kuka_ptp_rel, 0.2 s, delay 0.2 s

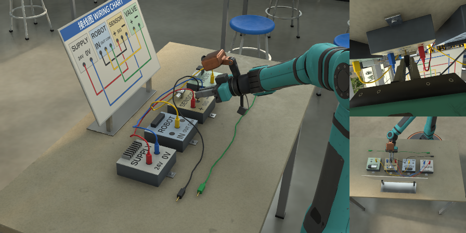R joints 51 -7 130 86 47 -113, 552 -348 80, 91 4 -41, -5 100 0, 12. Camera 40 865 835, 38 -75 -54, -89 -45 1

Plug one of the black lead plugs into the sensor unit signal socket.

PTP_REL {A1 -0.11, A2 0.36, A3 0.28, A4 0.63, A5 -0.12, A6 -0.86}
GRIP(0.0)
